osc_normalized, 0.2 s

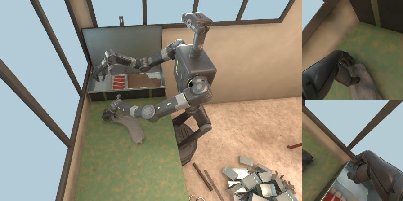R 630 -211 1064, 7 1 -100, 99 14 7, 17, tips 15 31 124, 21 63 125, 4 63 125, -13 63 122, -27 65 110. L 596 -16 818, -9 3 -100, -95 30 9, 51, tips 15 -13 125, 21 -81 125, 4 -78 125, -13 -79 121, -27 -82 109. Base. Camera 392 777 1933, -10 -63 -77, -99 16 0

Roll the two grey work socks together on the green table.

[0.000, 0.000, 0.000, 0.000, 0.000, 0.000, 0.64, 0.000, 0.000, 0.000, 0.000, 0.000, 0.000, 0.000, 0.000, 0.000, 0.000, 0.000, 0.000, 0.000, 0.000, 0.000, -0.017, 0.007, 0.000, 0.001, 0.015, -0.001, 0.10, 0.000, -0.012, -0.006, 0.000, 0.013, -0.001, 0.000, 0.028, 0.001, 0.000, 0.021, 0.000, 0.000, 0.018, 0.000, 0.000, 0.000, 0.000]
